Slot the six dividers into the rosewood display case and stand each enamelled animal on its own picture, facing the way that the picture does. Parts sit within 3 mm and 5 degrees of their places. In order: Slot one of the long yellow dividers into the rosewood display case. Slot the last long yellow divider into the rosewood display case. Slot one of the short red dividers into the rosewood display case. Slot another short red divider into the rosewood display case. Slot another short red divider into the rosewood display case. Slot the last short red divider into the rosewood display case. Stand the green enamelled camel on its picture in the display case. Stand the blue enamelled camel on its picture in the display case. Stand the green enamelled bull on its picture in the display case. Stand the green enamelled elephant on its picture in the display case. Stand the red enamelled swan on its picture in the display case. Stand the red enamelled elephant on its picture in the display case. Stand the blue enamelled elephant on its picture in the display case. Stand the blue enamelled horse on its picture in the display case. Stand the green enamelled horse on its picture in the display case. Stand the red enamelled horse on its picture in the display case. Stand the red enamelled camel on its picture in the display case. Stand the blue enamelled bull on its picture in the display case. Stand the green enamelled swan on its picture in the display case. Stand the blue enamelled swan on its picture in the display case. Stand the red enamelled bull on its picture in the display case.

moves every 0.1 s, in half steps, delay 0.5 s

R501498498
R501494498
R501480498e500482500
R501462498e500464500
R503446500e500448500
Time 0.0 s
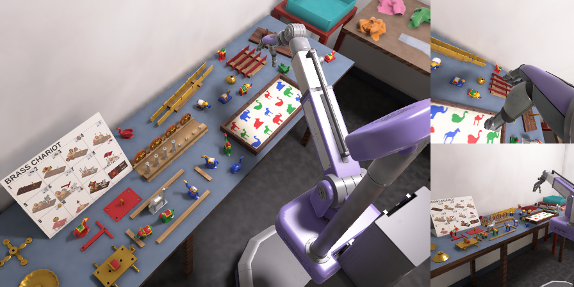C555 R571778563500600500445500584093t515490622i521603619m504605623r487605619l472601598e596735518

R503446500e500448503
R501448498e500450500
R501450498e500452500
R501460498e500460500
R501476498
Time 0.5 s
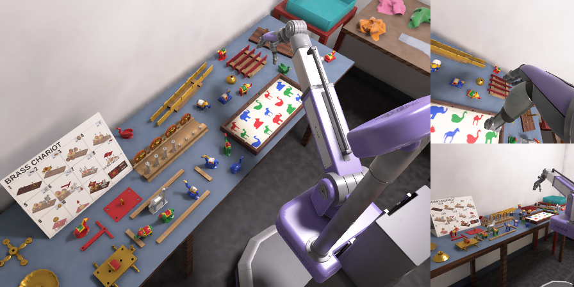C555 R571771562500600500445500584093t515490622i521603619m504605623r487605619l472601598e596728518

hold
hold
hold
hold
hold
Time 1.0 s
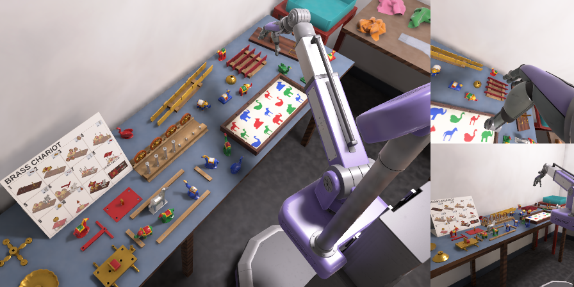C555 R571761562500600500445500584093t515490622i521603619m504605623r487605619l472601598e596718518

Rr500498501
Ri501500500m501500500r500479503l501492504
Ri502500500m502500500r500454495l502470507
Ri502500500r503437471l507443493
Rr504452462l509443472
Rr503474465
Rl504487478
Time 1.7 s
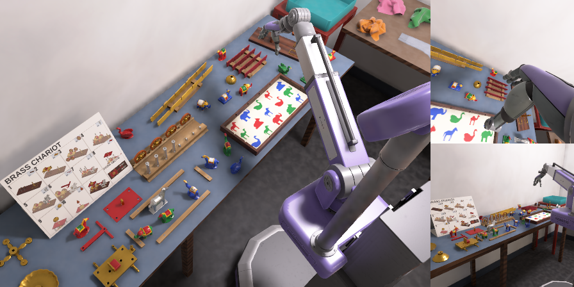C555 R571761562500600500445500584093t515490622i521603619m504605623r487604620l472601599e596718518

hold
R500500500t500502500i500498501m500498500r500499497l502499494
R492510501500498500500t500506500i500495502m500494500
R475524504500494500500t500509500i500493502m500491500
R452548507500488500500t500510500i500491502m500490500l501500500
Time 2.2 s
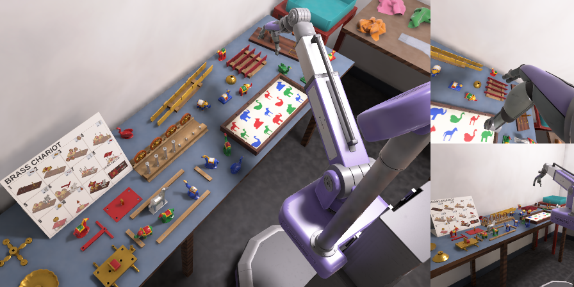C555 R571761562500600500445500584093t515490622i523603619m506605623r491533583l480534578e596718518

R432570512500482500500t500510500i500490502m500490500
R415588515500478500500t500511500m501489500
R404596517502476501500t500511500i500492501m501489500
R401600517502476501500t500509500i500491501m500489500
R398602517500476503500t500506500i500490500m500489500
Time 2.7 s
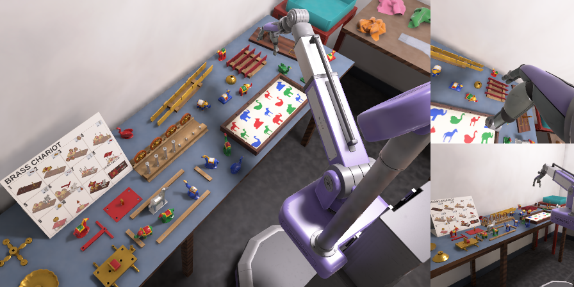C555 R568764563500600500443500582085t515498622i523597621m506598623r491531579l482532570e592722520

R401600517500476503500t500505500i500489500m500489500
R407598516502478501500t500505500i500491500m500489500
R413588514500480500500t500506500i500491500m500489500
R425576512500482500500t500507500i500491500m500494500
R444556509500486503500t500507500m500495500
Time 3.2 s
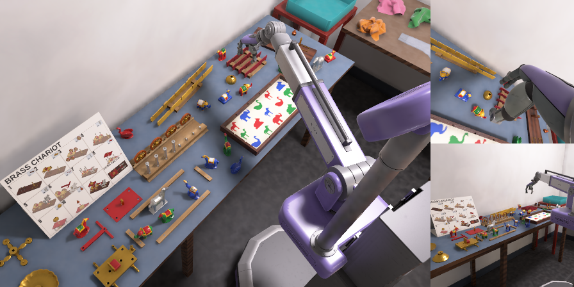C555 R545788567501600500428501569054t515513622i523583623m506581623r491531579l482532571e575742528

R461538506500490503500t500508500i500494500m500498500
R480520503502494501500t500505500
R492508501t500505500
Rt500503499i500498500m500498499r500500499
Rt500510497i500495499m500495498r500499497l501500498
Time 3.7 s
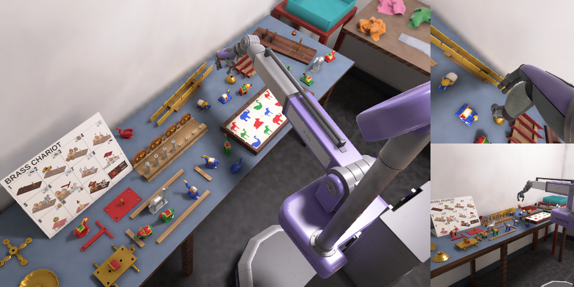C555 R523811571501600500417501555030t515522622i523568623m506566623r491531579l482532571e558760537

Rt500501500i501500500m500499500r500500499l500501500
Rt499500501m500502501
Ri500503500
Rl501500501
hold
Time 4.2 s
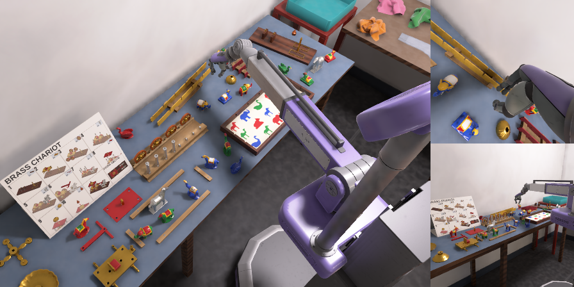C555 R519815572500600500415500552018t516530622i523563623m506563623r491531579l482532570e556763538

R504494498
hold
hold
hold
B501501500
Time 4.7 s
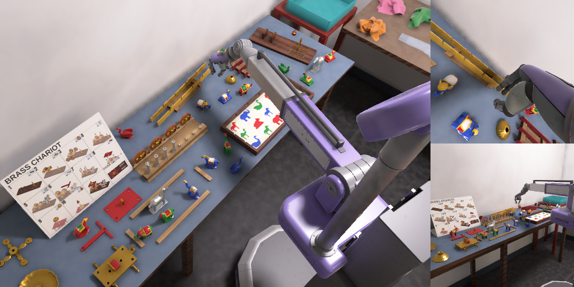C555 R519815572500600500415500552017t515531622i524563623m506564623r491531578l482532570e556763538

B504509500
B509523500
B514537500
B518547500
B520551500
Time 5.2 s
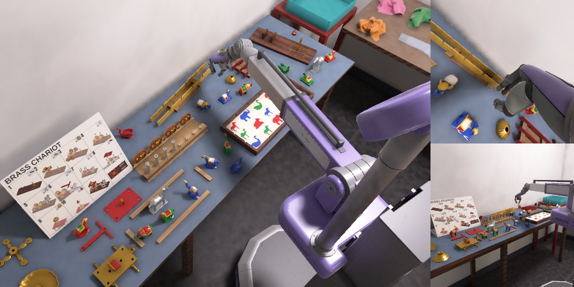C555 R519814572500600500415500552017t515531622i524564622m506564623r491531578l482532570e556763538

B520550500
B518545500
B514535500
B508520500
hold
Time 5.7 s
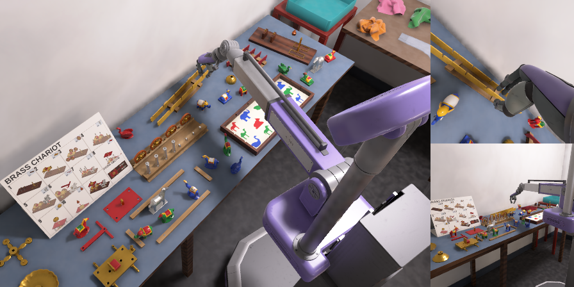C555 R498815568500600500415500552017t515531622i524564622m506564623r491531578l482532570e535763534

R507496500499500502500
hold
hold
hold
R503498500
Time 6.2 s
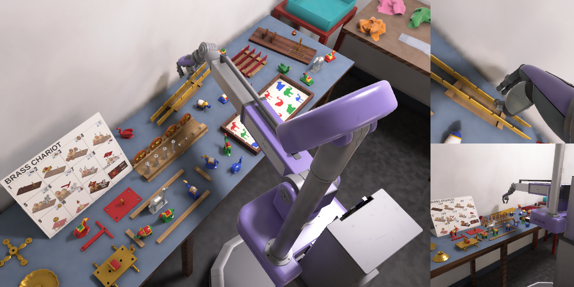C555 R482814564500600500415500552017t515531622i524564622m506564623r491531578l482532570e520763530

hold
hold
hold
R504510498
R505524496500502500500
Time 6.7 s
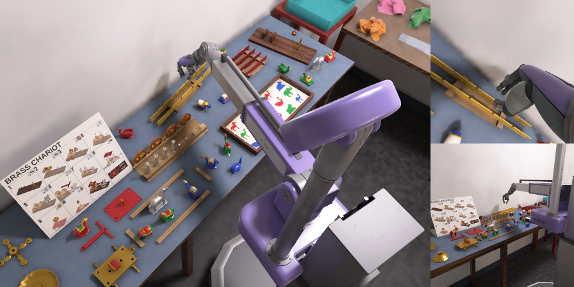C555 R483814564500600500415500552017t515531622i524564622m506564623r491531578l482532570e520763531

R508550496
R508570496
R505582496
R502580497
R501566498
R503548500
R503526500
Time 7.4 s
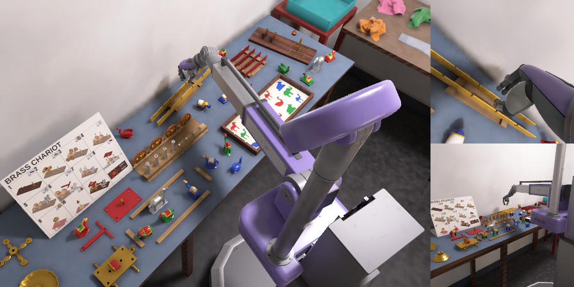C555 R483824564500600500415500553017t515531622i524564622m506564623r491531578l482532570e520771530

R501510498
hold
hold
R503498500
hold
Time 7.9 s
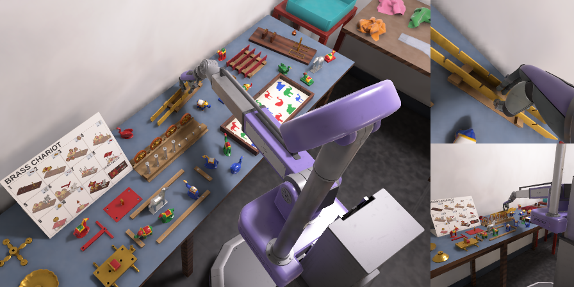C555 R484839564500600500415500553017t515531622i524564622m506564623r491531578l482532570e521784530

hold
R502500497t500505500i500499501m500496500
R501504496t500506500i500498500m500494500
Rt500506500i500496500m500494500
R501500498t500505500i500496500m500494500
Rt500505500m500494500
Rt500505499i500497499m500494499
Rt500500499i500496499m500499499
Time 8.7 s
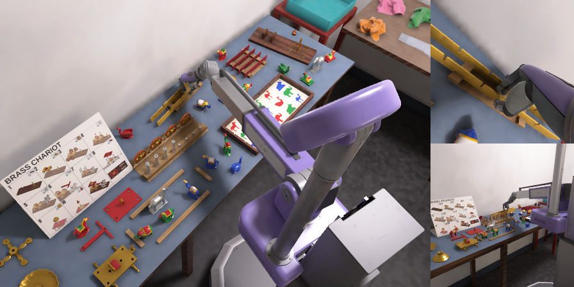C555 R484840564500600500415500553014t515534622i524563623m506562623r491531578l482532570e520785530

Ri500498499
Ri500502500
Ri500503501
Ri500503501
hold
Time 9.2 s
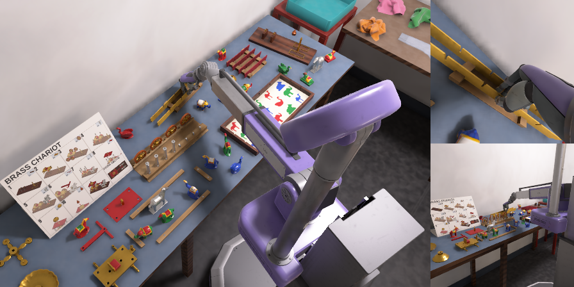C555 R484841563500600500415500553002t515539623i524558622m507554624r491531578l482532570e520786530

Ri500498500
Ri500496499
Ri500495499
Ri500496499
Ri500497499
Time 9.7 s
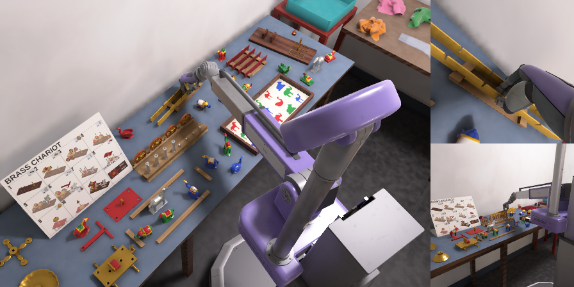C555 R484841564500600500415500553004t515538622i524560622m507555623r491531578l482532570e520786530

Rt501504499i500499500m500498499
Rt502512496i499496499m499494498r500499497l501500498
Rt502519492i498493498m499491496r500499496l501499496
Rt502519491i498491497m499490495r500499496l502499496
Rt502520491i498490497m499489495r500499496l502499496
Rr500499496l502498498
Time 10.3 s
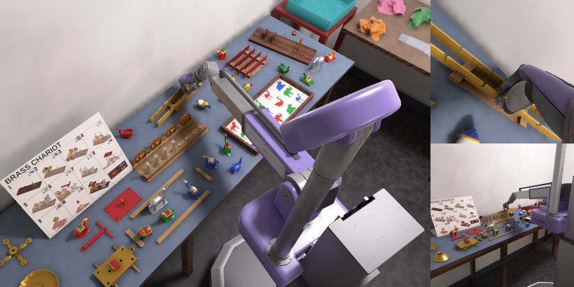C555 R484841564500600500415500553001t515538622i524554621m507555623r491531578l482532570e520786530

hold
Rt503520491l501499500
hold
Rl501500500
hold
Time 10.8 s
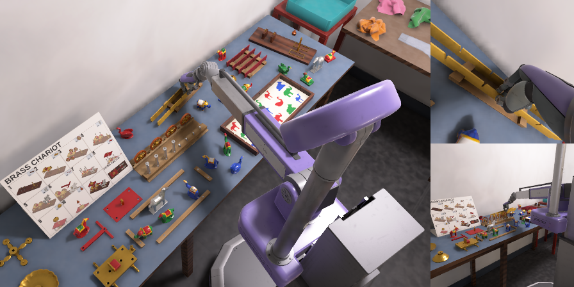C555 R484841564500600500415500553000t515540622i524553621m506553623r491530574l483531565e520786530

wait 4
R501484498500502500500
R501466498
R503440500
R503420500
R508394499
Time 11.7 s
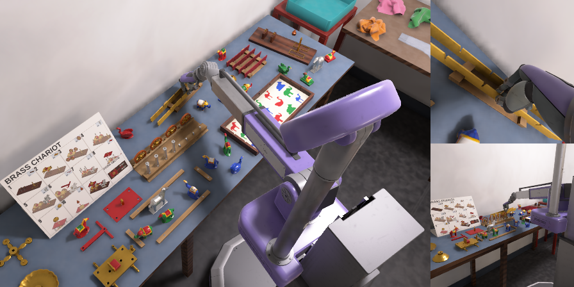C555 R484841564500600500415500553000t515540622i524553621m506553623r491529573l484529563e520786530

R519378494
R555386486500502500500
R592408476
R620442468500504500500
R635468467500504500500
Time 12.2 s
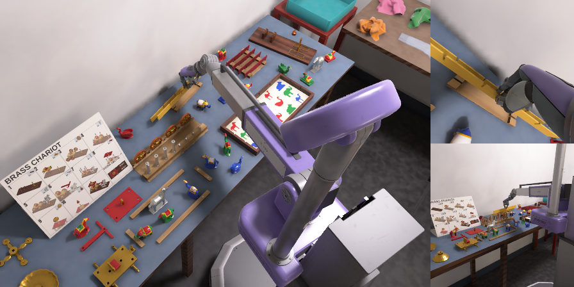C555 R484825563500600500416500554000t515540622i524553621m506553623r491529573l484529563e521772529

R642488465498506499500
R643496463
R640500464498504499500
R640500464498506499500
R640500464500506497500
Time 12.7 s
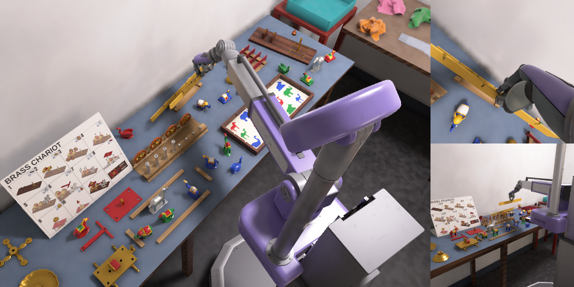C555 R506805558500600501417500556000t515540622i524553621m506553623r491529573l484529563e541755521

R640500464500504497500
R642500465498504499500
R642502465498506499500
R640502464
R638504464500504497500
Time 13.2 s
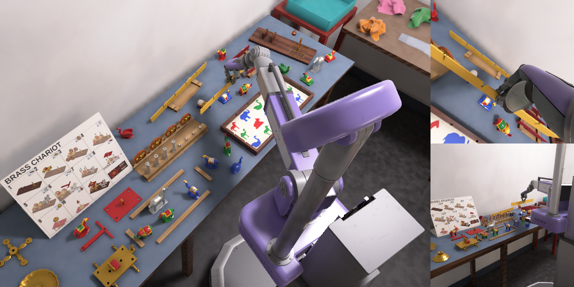C555 R541804549500600500420500560000t515540622i524553621m506553623r491529573l484529563e570754510

R621524470500504497500
R599548476500504497500
R561568485
R525576493
R504578498
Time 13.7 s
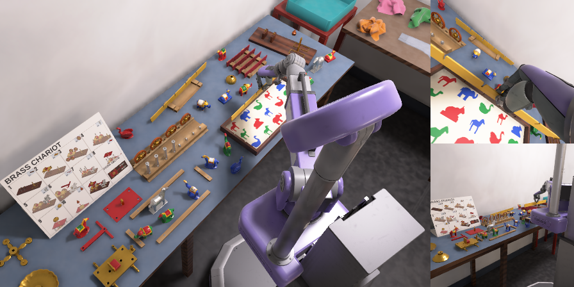C555 R577804540500600500422500563000t515540622i524553621m506553623r491529573l484529563e599754500

R500572500
R498560499
R498550499
R500532500
R500514500
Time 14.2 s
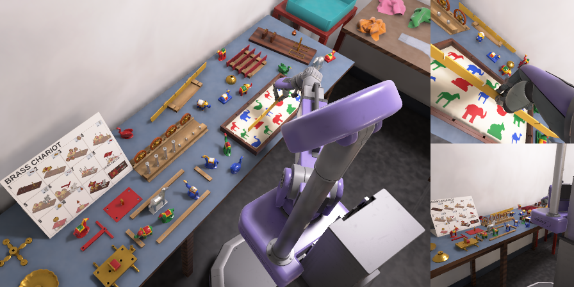C555 R590821537501600500423501564000t515540622i524553621m506553623r491529573l484529563e609767497

R501504498
hold
hold
hold
hold
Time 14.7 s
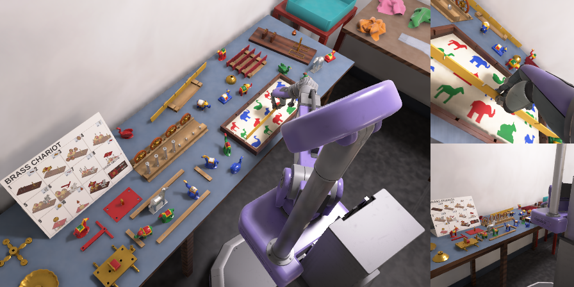C555 R590832537501600500424501564000t515540622i524553621m506553623r491529573l484529563e609776498

hold
R497500500
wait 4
R502498497502504501500
R502500497504506501500
R502504497504504501500
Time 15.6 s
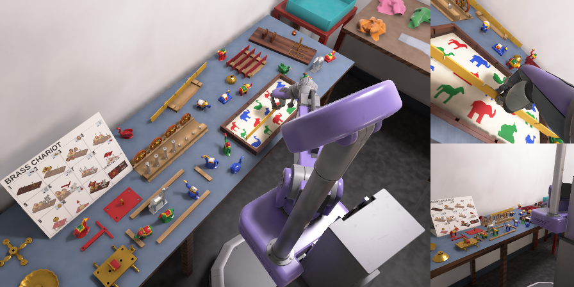C555 R590832537502600500423501564000t515540622i524553621m506553623r491529573l484529563e609777498

R501506498
R501508498
R498510499501500498500
R498510499
R498510499
R501510498
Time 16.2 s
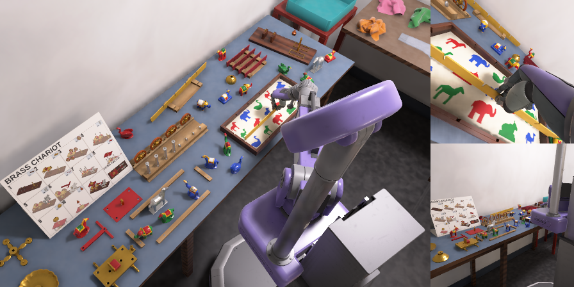C555 R590833537501600502425499566000t515540622i524553621m506553623r491529573l484529563e609778496

R501510498
R500506497
R497502498
R497504498
R498506499
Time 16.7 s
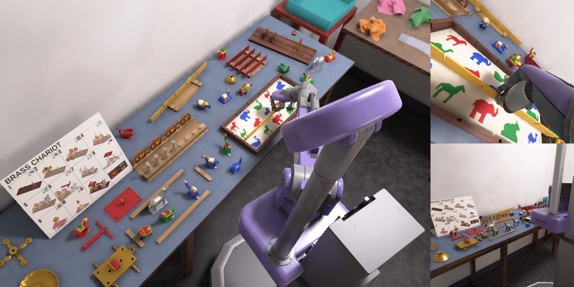C555 R590836537502600502425500566000t515540622i524553621m506553623r491529573l484529563e609780496

R500508500
R500510500499500502500
R503510500
R503510500
R500500500
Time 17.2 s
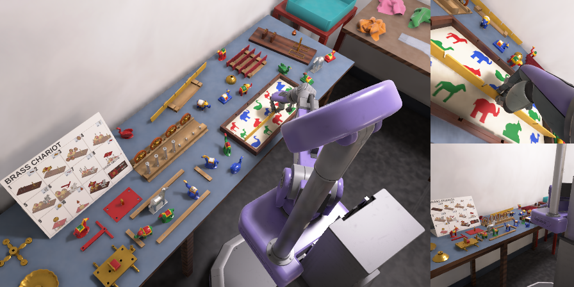C555 R590838536502600502425500566000t515540622i524553621m506553623r491529573l484529563e608781495

R500498500
hold
hold
hold
hold
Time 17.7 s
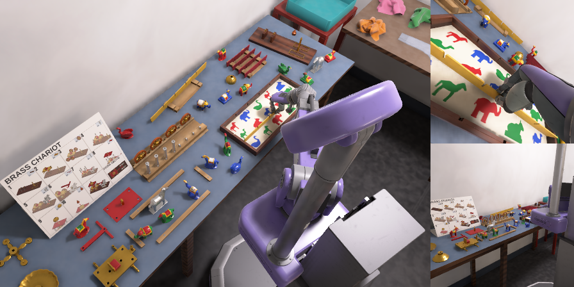C555 R590839536501600502425499567000t515540622i524553621m506553623r491529573l484529563e609783496

hold
hold
R502498501
R502500501
R502504501
R500506500
R500508500
R500506500
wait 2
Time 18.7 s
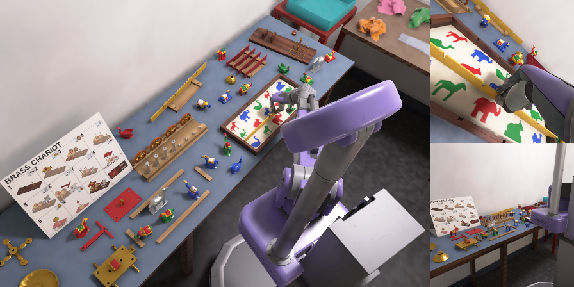C555 R590839537501600502425500566000t515540622i524552621m506553623r491529573l484529563e609783496

Rt502515494i498494498m499493497r500500499l500500501
Rt500504498i500498499m500498499l500500501
Rt500499500i500501500m500501500r499500500l501500500
Rr499500500l501500500
Ri500501500m500501500r500500499
Rt500499500m500501500r501500500
Rt500497500i500503501m500503500
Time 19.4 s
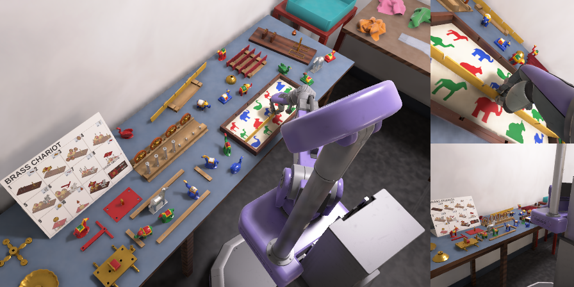C555 R590840536501600502425500566000t515540622i524553621m506553623r491529573l483529564e609784496

Rt500493500i500508502m500507500r500501501l500501502
Rt500493500i499509502m500508500r500501502l499501504
Rt500496500r500501503
Rt500499500r500501503
R500490500l500501502
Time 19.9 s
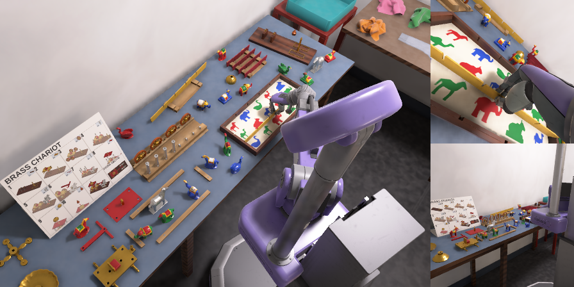C555 R590840537501600502425500566003t515537622i524555621m506556623r492529573l484529563e609784496

R500476500l500502504
R501452498
R501424498l500501501
R490398503l500501501
R472380507500498500500
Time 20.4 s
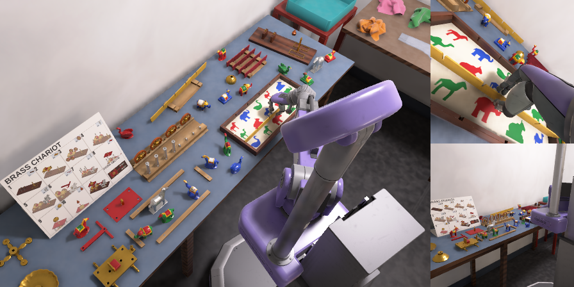C555 R590840537501600502425500566018t515531622i523564623m506564623r492531577l483530567e609783496

R439388515
R402414525500496500500
R374450534499494502500
R363476539499494502500
R359492541500494503500
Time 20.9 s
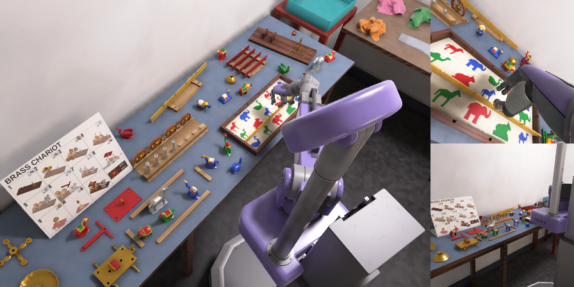C555 R588820537501600502425500566018t515531622i523564623m506564623r492531578l482532570e607767496

R357498540500494503500
R357500540500494503500
R357500540
R357498540500496503500
R357498540500494503500
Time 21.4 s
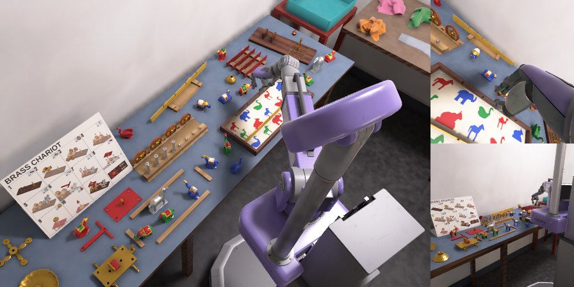C555 R558807546501600501422500563018t515531622i523564623m506564623r492531578l482532570e583757505

R357500540500494503500
R357500540502494501500
R357500540500494500500
R360498539500494503500
R367502537500494503500
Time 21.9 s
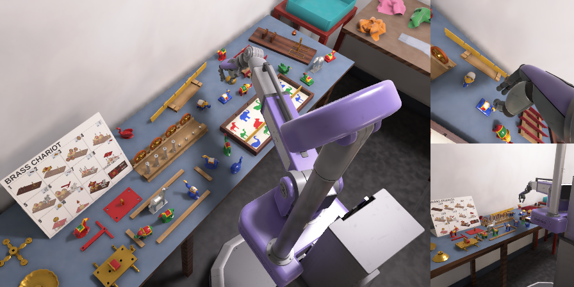C555 R522807556501600500419500559018t515531622i523564623m506564623r492531578l482532570e554757518

R384508530
R417518522500496503500
R459534512
R488536503
R500526500
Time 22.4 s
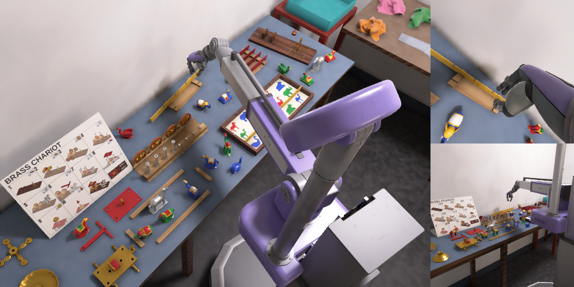C555 R487807566501600500416501555018t515531622i523564623m506564623r492531578l482532570e523757531

R500510500
hold
hold
R503498500
hold
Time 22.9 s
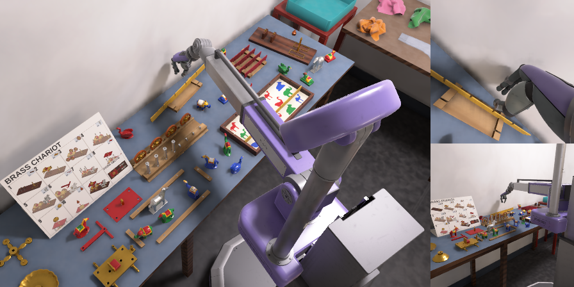C555 R475814568500600500415500553018t515531622i523564623m506564623r492531578l482532570e513763535

hold
hold
hold
R504498498
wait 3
R503508500
R503524500501500498500
R501550498
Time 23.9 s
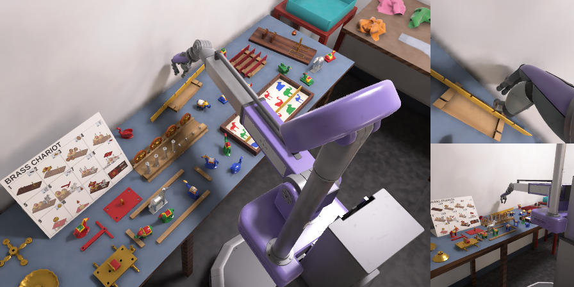C555 R475815569499600500415499553018t515531622i523564623m506564623r492531578l482532570e513764535

R501570498
R501578498500500500500
R503578500
R501564498
R503546500
R501526498
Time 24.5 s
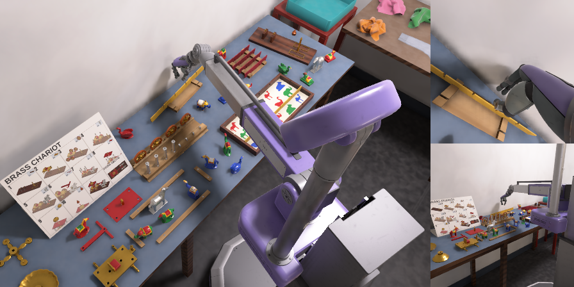C555 R475822569500600500415500553018t515531622i523564623m506564623r492531578l482532570e513768535

R503510500
hold
hold
hold
R500502500t500504500i500495499m500496500
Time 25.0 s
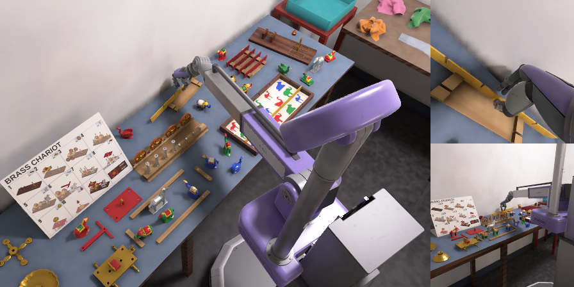C555 R475839569500600500415500553018t515531622i523564623m506564623r492531578l482532570e513785535

R500504500t500506500i500494499m500494500
R500504500m500494500
Rt500505500m500494500
Rt500504500i500496499m500494500
Rt500504500m500494500
Ri500496499m500499500
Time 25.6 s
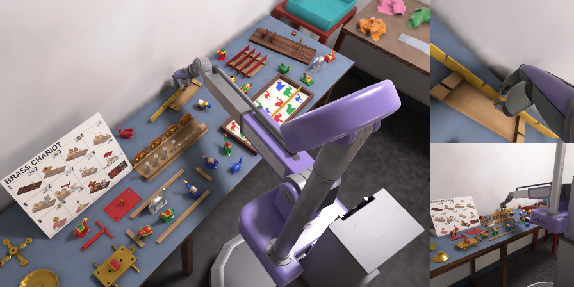C555 R475840569500600500415500553011t515534622i523560622m506560623r492531578l482532570e513785535

Rt500500499i500497499
Rt500502499i500499500m500497499
Rt501510497i500498500m499492497r500499498l500500499
Rt502518493i499495498m499489495r500499496l501499497
Rt503523489i498492497m498487493l502499496
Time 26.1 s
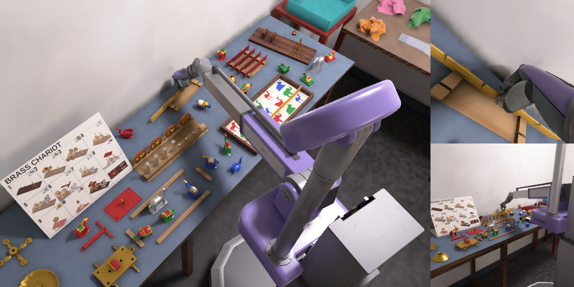C555 R475841569500600500415500553001t515539623i523555621m507554624r492531578l482532570e513786535

Rt503521490i498492497r500499496l502499496
Rt503521490i498492497m500486493r500499496l502499496
Rr500499496l501499496
Rr500499496l501499496
Rm502488494l501499501
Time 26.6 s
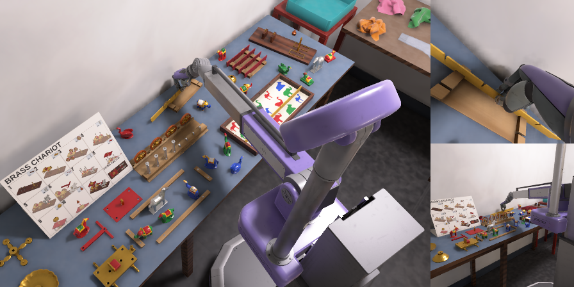C555 R475841569500600500415500553000t515541622i524554621m505553624r492531575l483531567e513786535

hold
hold
hold
hold
hold
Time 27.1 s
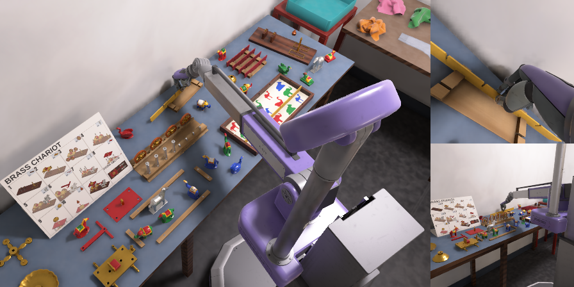C555 R475841569500600500415500553000t515541622i523554621m504553624r492529571l484529562e513786535

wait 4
R501484498
R501466498
R505444496
R508422496
R510396497
R516378499
R546384491500502500500
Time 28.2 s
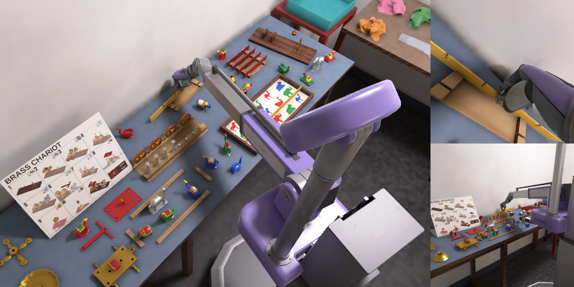C555 R475839569500600500415500553000t515541622i523554621m505553624r492529571l484529563e513783535

R583408481
R615438475499504502500
R630464474499504502500
R637484471500506500500
R636494470
